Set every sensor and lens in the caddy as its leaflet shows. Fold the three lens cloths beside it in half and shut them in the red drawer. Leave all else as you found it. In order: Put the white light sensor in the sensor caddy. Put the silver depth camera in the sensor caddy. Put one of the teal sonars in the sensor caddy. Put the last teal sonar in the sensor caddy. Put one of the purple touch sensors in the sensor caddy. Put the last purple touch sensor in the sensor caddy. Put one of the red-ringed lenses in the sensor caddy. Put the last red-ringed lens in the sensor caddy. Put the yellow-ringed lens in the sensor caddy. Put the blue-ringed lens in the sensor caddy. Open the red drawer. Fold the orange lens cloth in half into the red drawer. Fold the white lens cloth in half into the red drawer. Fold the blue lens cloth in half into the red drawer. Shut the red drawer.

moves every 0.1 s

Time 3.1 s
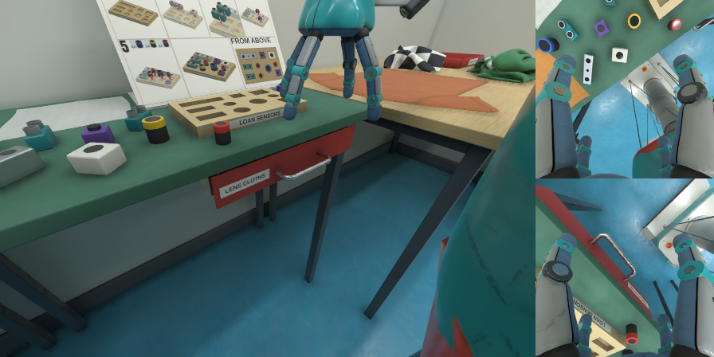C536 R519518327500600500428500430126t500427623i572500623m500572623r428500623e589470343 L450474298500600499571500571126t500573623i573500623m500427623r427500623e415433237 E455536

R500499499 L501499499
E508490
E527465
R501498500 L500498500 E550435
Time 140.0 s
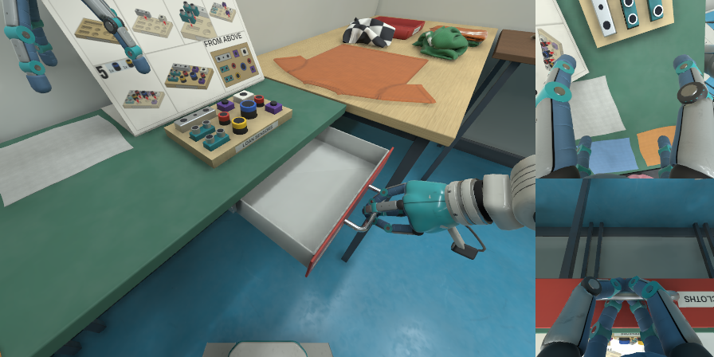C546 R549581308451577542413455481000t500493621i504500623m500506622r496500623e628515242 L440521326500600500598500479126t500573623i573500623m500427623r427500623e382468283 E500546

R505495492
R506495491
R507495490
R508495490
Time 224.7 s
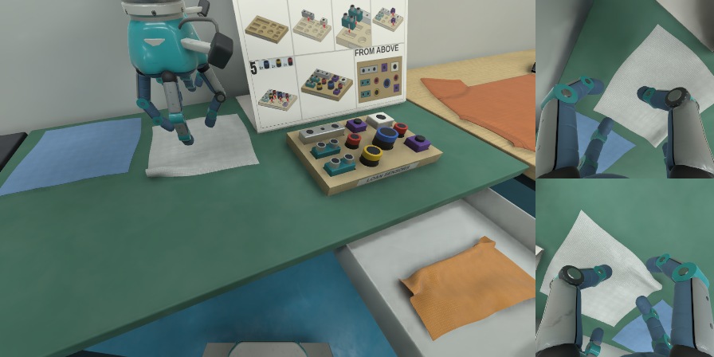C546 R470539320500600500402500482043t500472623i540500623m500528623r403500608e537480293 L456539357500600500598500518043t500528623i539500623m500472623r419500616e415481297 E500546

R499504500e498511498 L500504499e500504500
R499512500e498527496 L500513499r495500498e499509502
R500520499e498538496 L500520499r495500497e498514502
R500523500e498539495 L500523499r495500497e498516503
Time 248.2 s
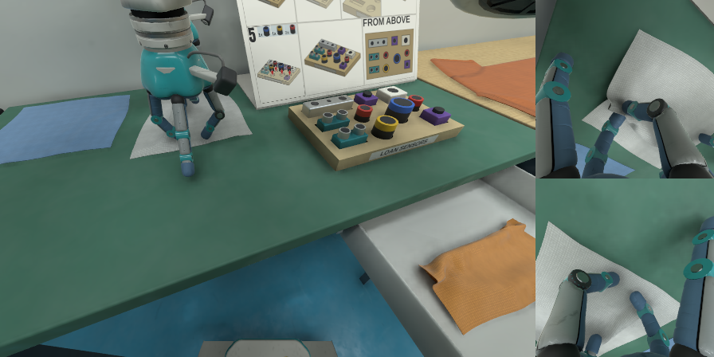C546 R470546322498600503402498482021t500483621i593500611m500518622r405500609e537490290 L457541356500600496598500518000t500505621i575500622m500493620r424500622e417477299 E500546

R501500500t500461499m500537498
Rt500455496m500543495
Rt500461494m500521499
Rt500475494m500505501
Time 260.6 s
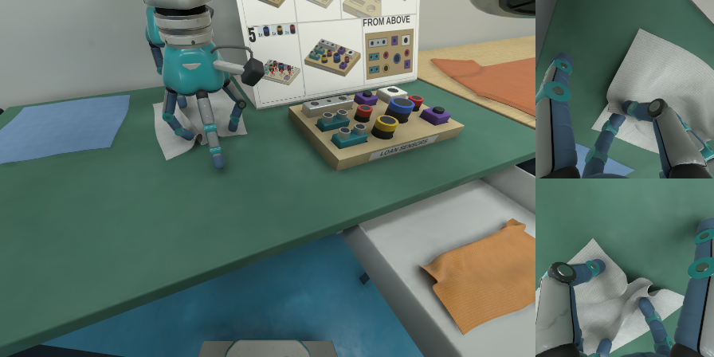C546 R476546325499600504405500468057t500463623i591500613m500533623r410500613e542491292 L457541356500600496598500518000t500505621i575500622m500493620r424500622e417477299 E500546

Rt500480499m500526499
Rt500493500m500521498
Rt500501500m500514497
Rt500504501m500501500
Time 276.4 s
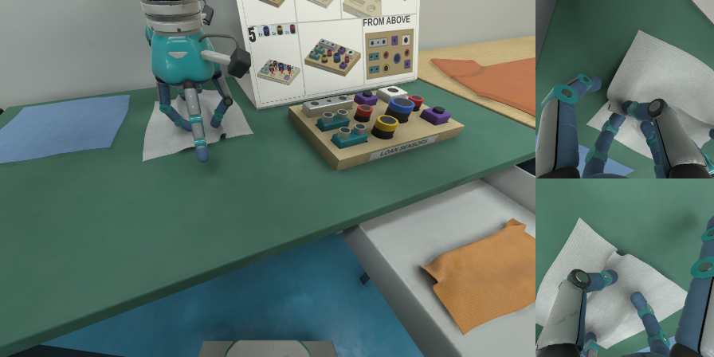C546 R473543326499600504403500475026t500480623i596500608m500519623r404500609e539488292 L457541356500600496598500518000t500505620i542500624m500493620r464500624e417477299 E500546

R500498503
hold
R500498500
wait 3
Rt500495500i493500505m500506500r498500498
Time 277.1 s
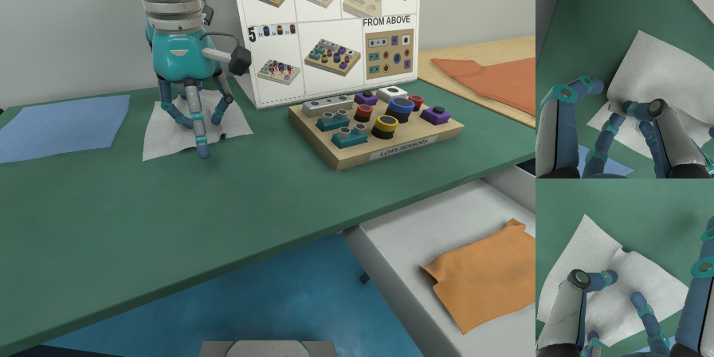C546 R473543327499600505403500475026t500480623i596500608m500519623r404500609e539487292 L457541356500600496598500518000t500505620i540500623m500493620r465500623e417477299 E500546

Ri487500510
Ri487500509
Ri487500508
Ri486500507
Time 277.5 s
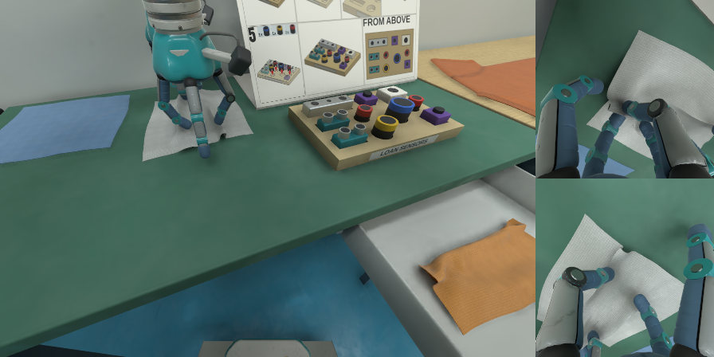C546 R473543327499600505403500475036t500475623i583500618m500525623r402500607e539487292 L457541356500600496598500518000t500505620i540500623m500493620r465500623e417477299 E500546

Ri486500507
Ri485500506
Ri485500505
Ri485500504
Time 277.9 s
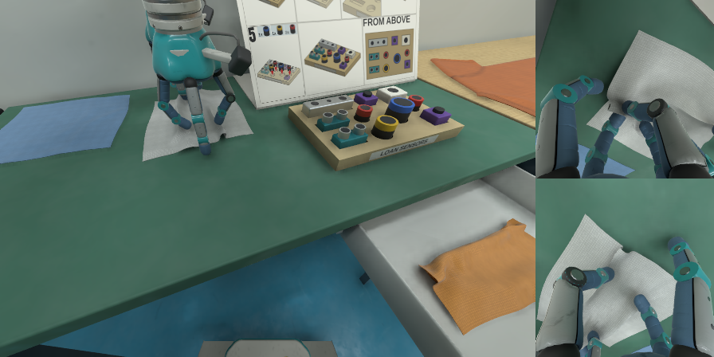C546 R473543327499600505403500475036t500475623i565500626m500525623r402500607e539487292 L457541356500600496598500518000t500505620i540500623m500493620r465500623e417477299 E500546

Ri485500503
Ri487500502
Ri490500501
Ri492500500
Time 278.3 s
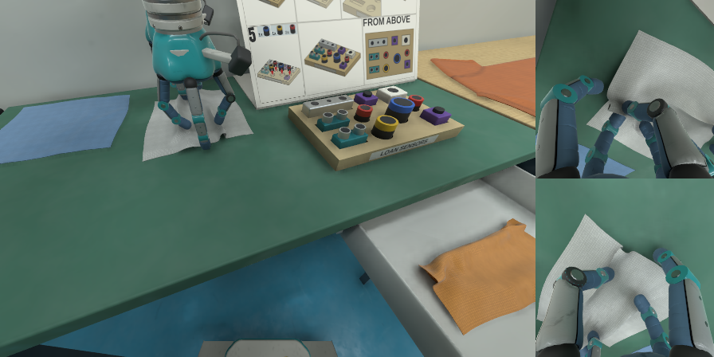C546 R473543327499600505403500475036t500475623i551500629m500525623r402500607e539487292 L457541356500600496598500518000t500505620i540500623m500493620r465500623e417477299 E500546

R500498499501500501500i494500500
R500498499502500501500i495500499
R500499499i496500499 L500498499500501500500
R500500499i496500499
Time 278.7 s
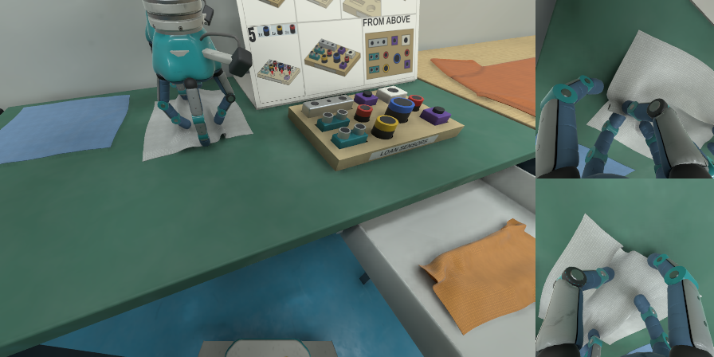C546 R473543327498600506403499475036t500475623i543500629m500525623r402500607e540488292 L457541356500600496598500518000t500505620i540500623m500493620r465500623e417477299 E500546

R500501499i496500499 L499498499499501499500
R500501499i496500499 L499497499499501499500
Ri496500498 L500498498499502499500
R500500499i496500498 L500498498
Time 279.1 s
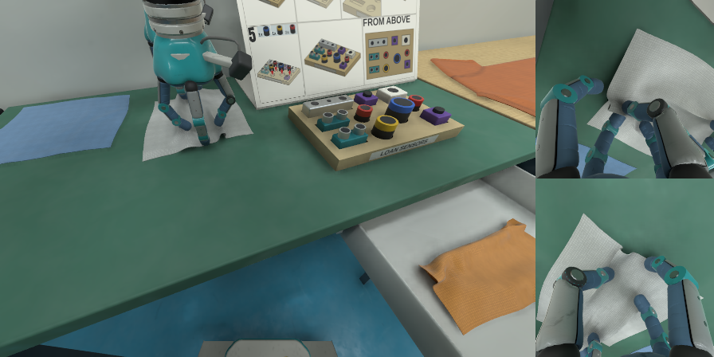C546 R473544327498600507403499475036t500475623i538500627m500525623r402500607e539488292 L457541356502600495599499516000t500505620i540500623m500493620r465500623e416477299 E500546

R500501499i496500498 L499498499499501500500
Ri495500498 L499498499499501500500
R500500499i495500498 L500497499499502499500
R500501499 L500497498
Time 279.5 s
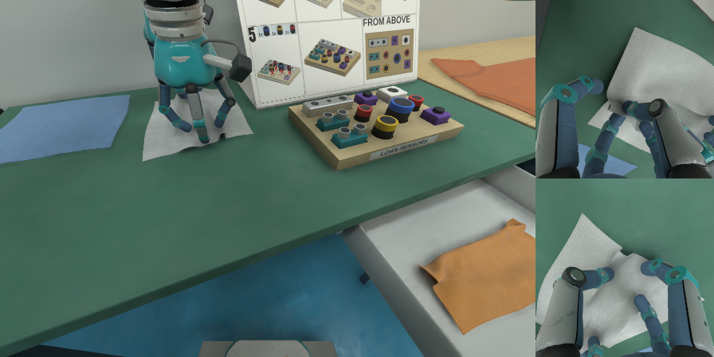C546 R473544327498600507403499475036t500475623i532500624m500525623r402500607e539488292 L457541356502600493599499513000t500505620i540500623m500493620r465500623e417477299 E500546

L500498498500501499500
R500500499 L500498498499501500500
R500500499 L499498499499502500500
R500500500
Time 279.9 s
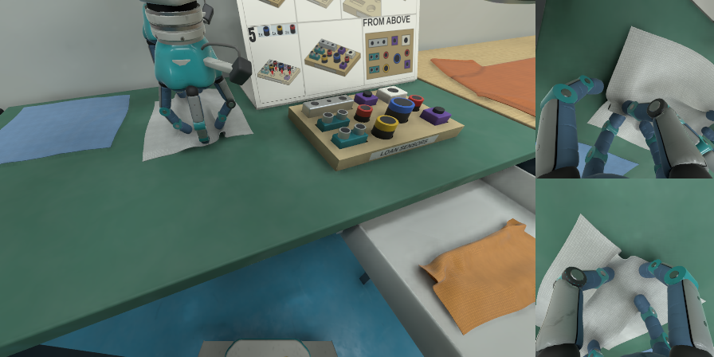C546 R473545327498600506403499475036t500475623i530500624m500525623r402500607e539489292 L457540355503600492599498511000t500505620i540500623m500493620r465500623e417477299 E500546

R500500500
hold
L500498499
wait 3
L500497499499501499500
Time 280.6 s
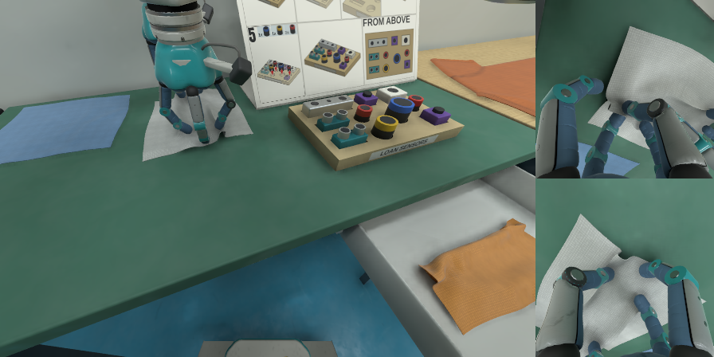C546 R473545327498600506403499475036t500475623i530500623m500525623r402500607e539489292 L457540355503600492599498511000t500505620i540500623m500493620r465500623e416477299 E500546

L500495498
L500492497499501499500
L500489496498501499500
L500488495498502499500
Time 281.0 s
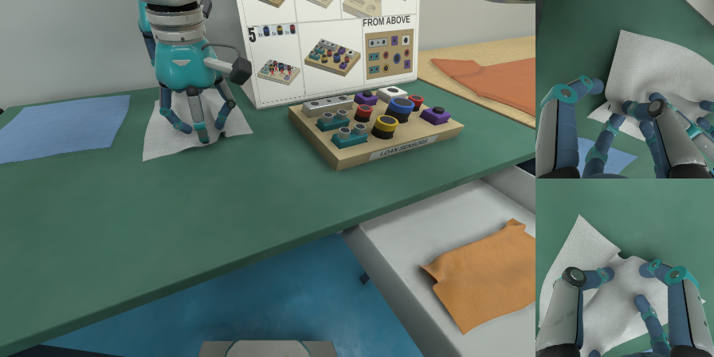C546 R473545327498600506403499475036t500475623i530500623m500525623r402500607e539489292 L457537354504599489600497509000t500505620i540500623m500493620r465500623e416476299 E500546

L501487495497502499500
L500487495497502499500
L500488495497502499500
L500488495497502499500
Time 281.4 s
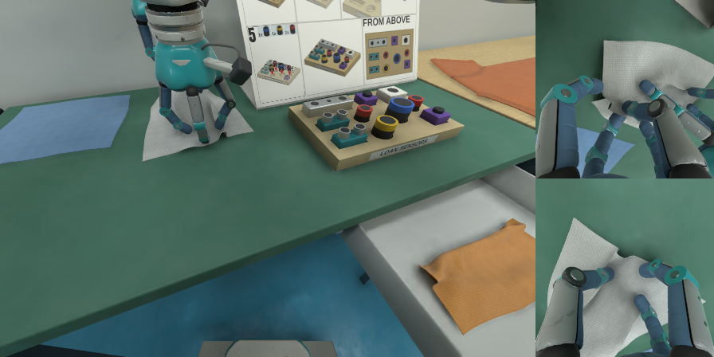C546 R473545327498600506403499475036t500475623i530500623m500525623r402500607e539489292 L457532352505599485600495506000t500505620i540500623m500493620r465500623e415474299 E500546

L500487495497502498500
L500487495498502498500
L500488494498502499500
L502489494497501499500
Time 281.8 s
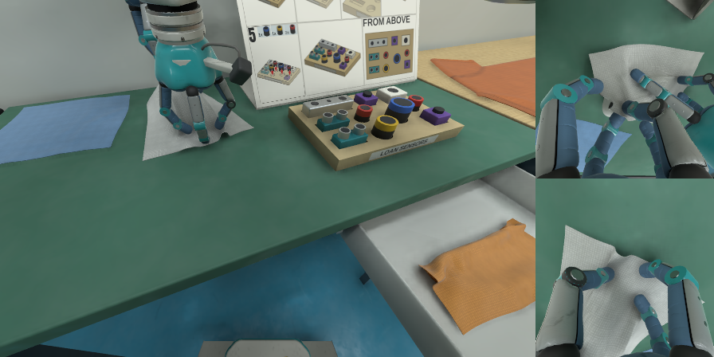C546 R473545327498600506403499475036t500475623i530500623m500525623r402500607e539489292 L457527350507598481600493503000t500505620i540500623m500493620r465500623e414472299 E500546

L502489495497501499500
L501492496
L501494497
hold
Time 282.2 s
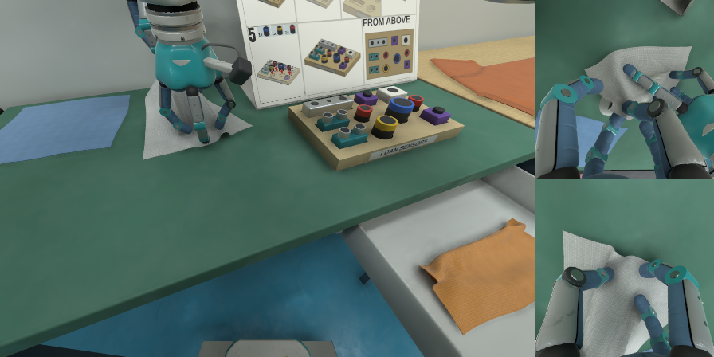C546 R473545327498600506403499475036t500475623i530500623m500525623r402500607e539489292 L458524349508598479600493503000t500505620i540500623m500493620r465500623e413470300 E500546

hold
hold
hold
hold
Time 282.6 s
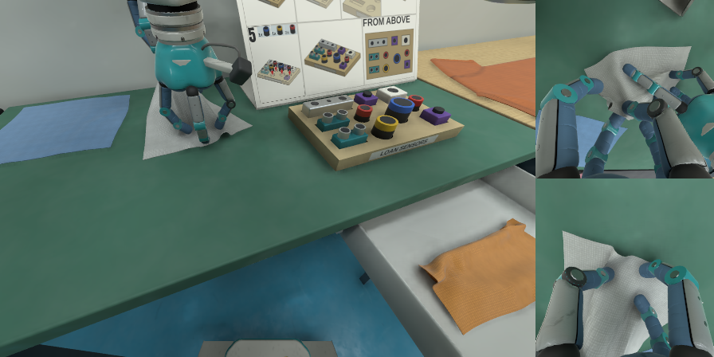C546 R473545327498600506403499475036t500475623i530500623m500525623r402500607e539489292 L458524349508598479600493503000t500505620i540500623m500493620r465500623e413470300 E500546

hold
hold
hold
hold
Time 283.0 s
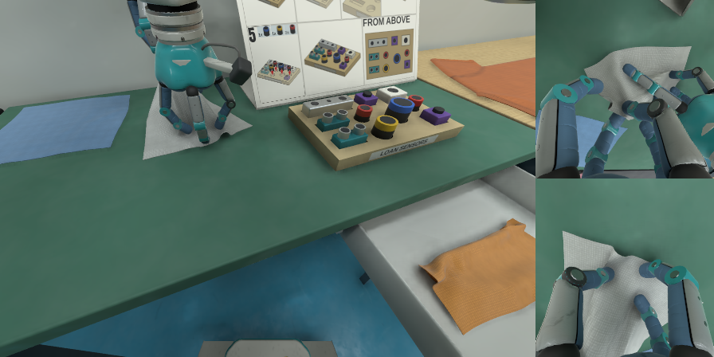C546 R473545327498600506403499475036t500475623i530500623m500525623r402500607e539489292 L458525349508598479600493503000t500505620i540500623m500493620r465500623e413470300 E500546

hold
hold
hold
hold
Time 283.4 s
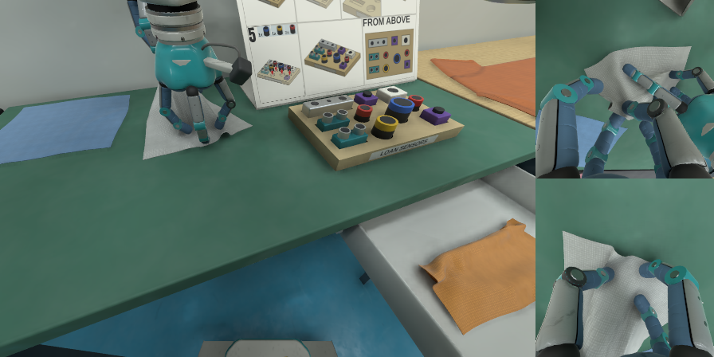C546 R473545327498600506403499475036t500475623i530500623m500525623r402500607e539489292 L458525349508598479600493503000t500505620i540500623m500493620r465500623e414470300 E500546

hold
hold
L499497499
L499496500
L499495500
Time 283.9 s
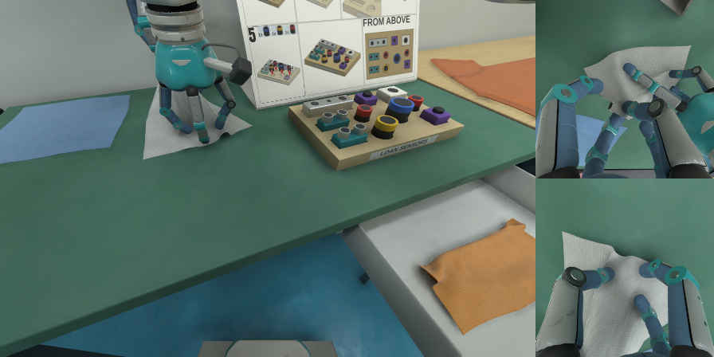C546 R473545327498600506403499475036t500475623i530500623m500525623r402500607e539489292 L457524349508598479600493503000t500505620i540500623m500493620r465500623e413470300 E500546

L500495500
R500500499 L499495500
L499495500
hold
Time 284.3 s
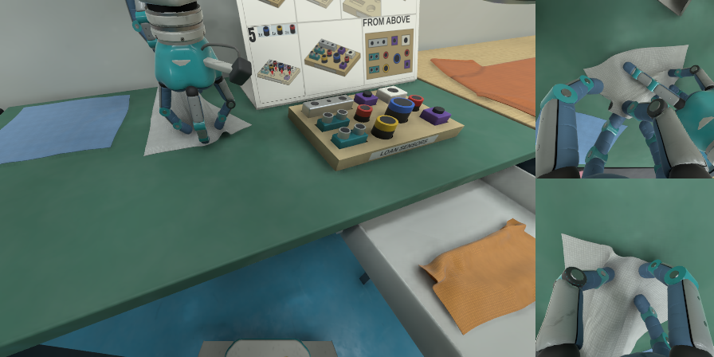C546 R473545327498600506403499475036t500476623i530500623m500525623r402500607e539489292 L457523349508598479600493503000t500505620i540500623m500493620r465500623e413469300 E500546

hold
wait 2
Rt500507501m500494501
Rt500510501m500492500
Rt500513499m500490498
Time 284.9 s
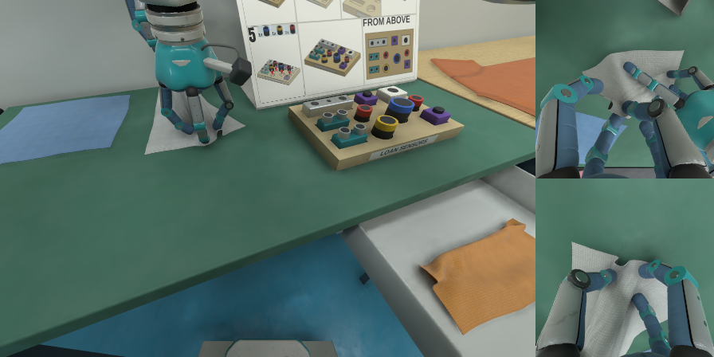C546 R473545327498600506403499475030t500479623i530500623m500523623r402500607e539489292 L457522349508598479600493503000t500505620i540500623m500493620r465500623e413469300 E500546

Rt500515496m500489497
Rt500516493m500489496
Rt500515493m500490496
Rm500490496
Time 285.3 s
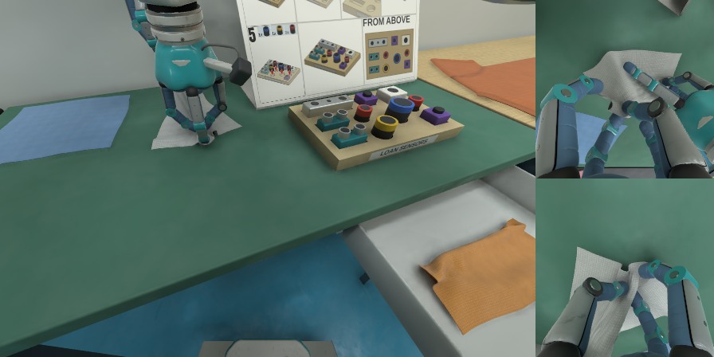C546 R473545327498600506403499475000t500498619i529500623m500511620r402500607e539489292 L457523349508598479600493503000t500505620i540500623m500493620r465500623e413469300 E500546

Rm500490496
hold
Rm500489495
hold
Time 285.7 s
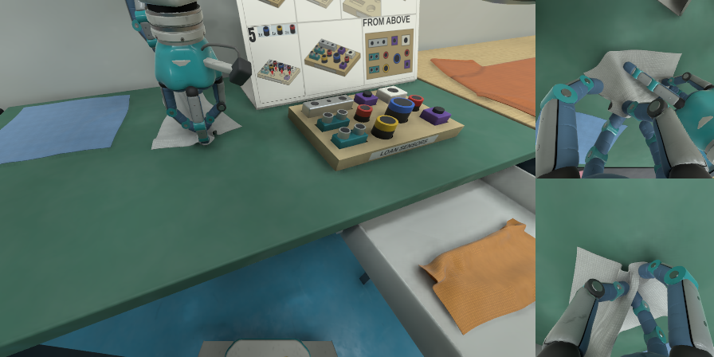C546 R473545327498600506403499475000t500498620i529500623m500510621r402500607e539489292 L457523349508598479600493503000t500505620i540500623m500493620r465500623e413469300 E500546

Rm500489494
hold
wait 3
R500498499 L500498499500500499500
R500495499500500501500 L500497500500499499500
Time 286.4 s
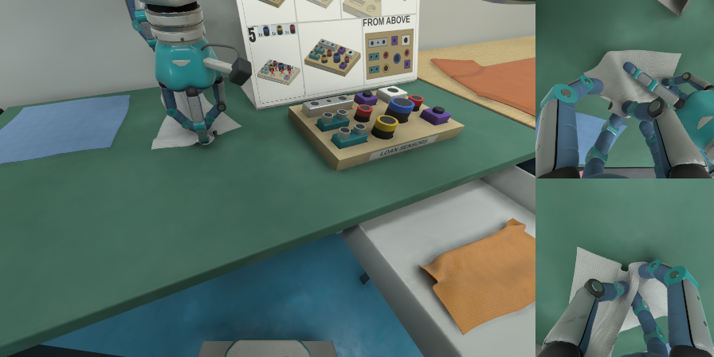C546 R473545327498600506403499475000t500498620i529500623m500510621r402500607e539489292 L457522349508597479600492503000t500505620i540500623m500493620r465500623e413469300 E500546

R501490498 L499497500501497499500
R501486497501499501500 L499496500501496498500
R501484496501498501500 L499495499501496499500
R501484495501498501500 L499495500501496500500
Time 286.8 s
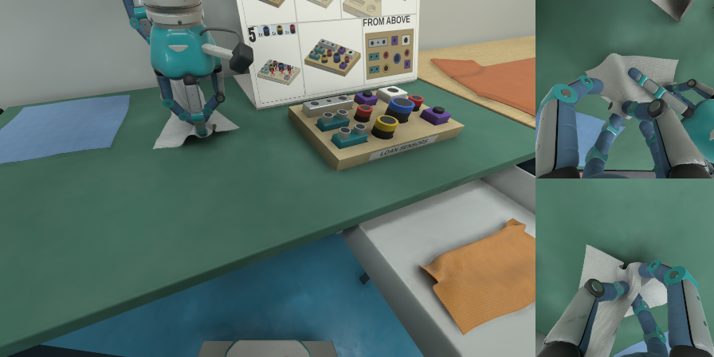C546 R473540326496600507404498474000t500498620i530500623m500510621r402500607e542488293 L457521349511598481599490508000t500505620i540500623m500493620r465500623e411469299 E500546

R503484496 L499494500501496501500
R503484496501498501500 L499494500501495501500
R502484495 L499495500501495501500
R502484495501498500500 L499495499501495501500
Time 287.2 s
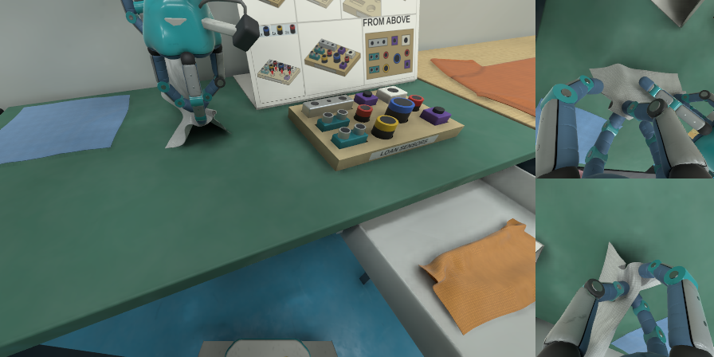C546 R474534324495600508404497471000t500498620i530500623m500510621r402500607e545486295 L456520350511598483599492515000t500505620i540500623m500493620r465500623e410468299 E500546

R502484496501498500500 L499495499501495502500
R502484496501498500500 L499496499501496502500
R502484496501498500500 L500497499501496501500
R502484496 L499497499501495501500
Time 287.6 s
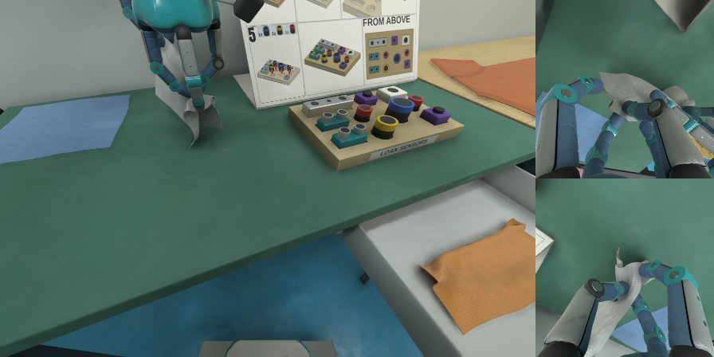C546 R475527323494599509405498468000t500498620i530500623m500510621r402500607e546484296 L456519350510598485598494521000t500505620i540500623m500493620r465500623e409467299 E500546

R502484497501498500500 L499497499501495501500
R502484498501498501500 L500497499501496502500
R501484497500498501500 L500497498501496502500
R501485497500498500500 L500497498501496501500
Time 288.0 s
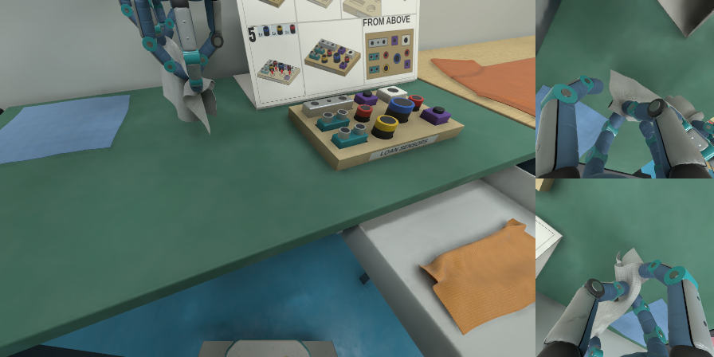C546 R475521322493599510406497466000t500498620i530500623m500510621r402500607e548481297 L456518349508599487596496528000t500505620i540500623m500493620r465500623e408466298 E500546

R501489497 L499498499501496501500
R501492498
L500498499
hold
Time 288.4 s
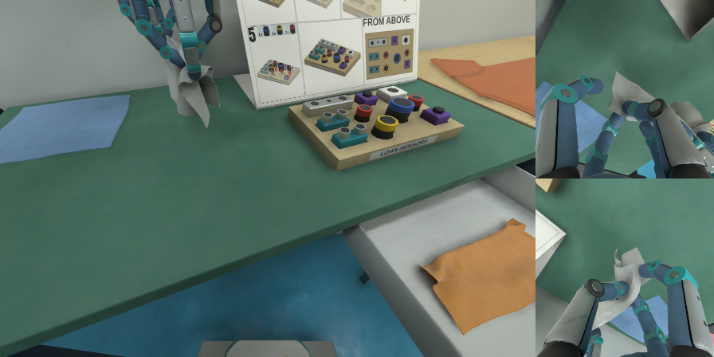C546 R476518321493599510406497465000t500498620i530500623m500510621r402500607e548480297 L456518349508599488595497531000t500505620i540500623m500493620r465500623e408466298 E500546

hold
hold
Ri512500501
hold
Ri511500500
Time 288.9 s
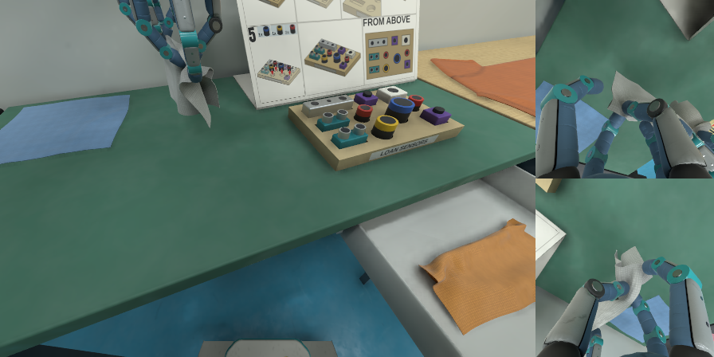C546 R476518321493599510406497465000t500498620i537500624m500510621r402500607e548480297 L456518349508599488595496531000t500505620i540500623m500493620r465500623e408466298 E500546

Ri510500499
Ri509500499
Ri507500499
hold
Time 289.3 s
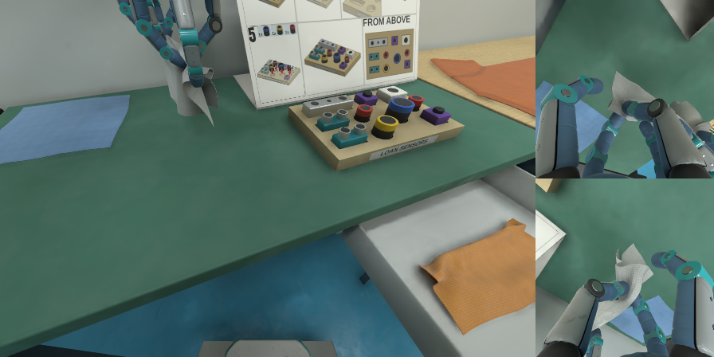C546 R476518321493599510406497465000t500498620i547500624m500510621r402500607e548480297 L456518349508599488595496531000t500505620i540500623m500493620r465500623e408466298 E500546

hold
hold
R501497499500499500500 L500498498501498500500
R502495499500497500500 L499497497501496501500
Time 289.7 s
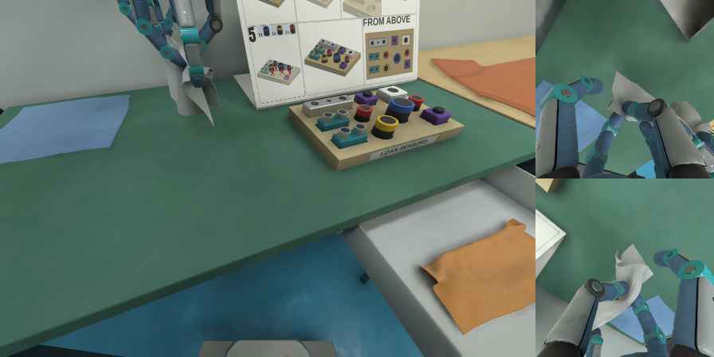C546 R476518321493599510407497464000t500498620i549500623m500510621r402500607e548480297 L456518349508599489594496533000t500505620i540500623m500493620r465500623e407466298 E500546

R503494498500496499500 L499495495501494501500
R505493498499495499500 L499493494502491501500
R506492498498493499500 L498492493502489501500
R507491498498492499500 L498491491502488502500
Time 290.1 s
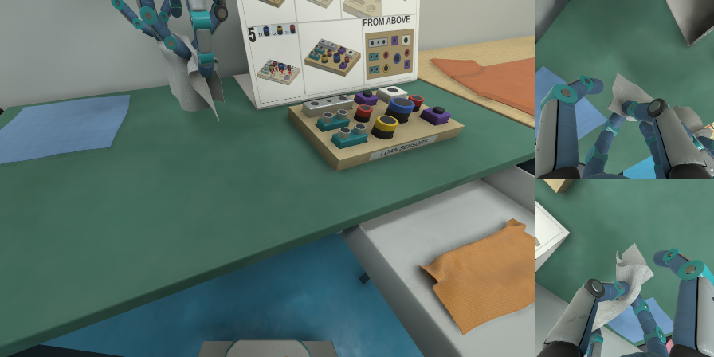C546 R478515321494599508410498457000t500498620i550500623m500510621r402500607e550478298 L455516347507599492590497543000t500505620i540500623m500493620r465500623e404465297 E500546

R507491498499491498500 L498491490502487502500
R507491498499491498500 L498491490502487502500
R507491499499491499500 L498491490501486502500
R507492499499490499500 L499492489501486502500
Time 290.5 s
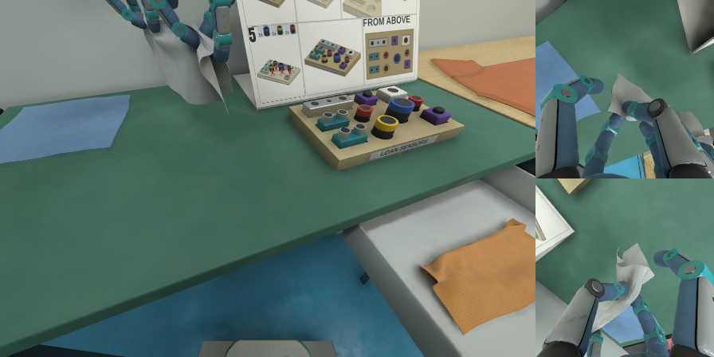C546 R481512321495600505417498444000t500498620i550500623m500510621r402500607e552476299 L454512343505600496578499563000t500505620i540500623m500493620r465500623e400463296 E500546

R508493499499489499500 L499493489501487501500
R508494499499489499500e510490503 L499493488501487500500
R508495499500488499500e511485504 L499494487500486500500
R508495499500487499500e510490503 L499495486500486500500
